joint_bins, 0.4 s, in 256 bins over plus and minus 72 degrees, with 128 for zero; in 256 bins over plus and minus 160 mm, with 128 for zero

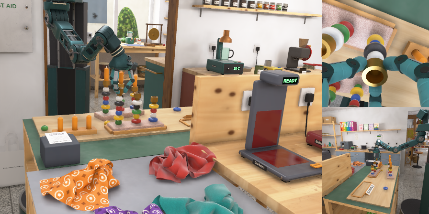R joints -40 59 63 38 -102 125, 479 421 198, 0 0 -100, 33 -94 0, 28, tips 0 -22 152, 18 11 152, -20 12 152. Torso joints 695. Base. Camera 1950 678 525, -97 -5 -26, -7 100 6

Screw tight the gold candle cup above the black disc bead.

121 118 151 89 143 187 45 128 121 130 136 132 131 121 132 131 128 128 128 128
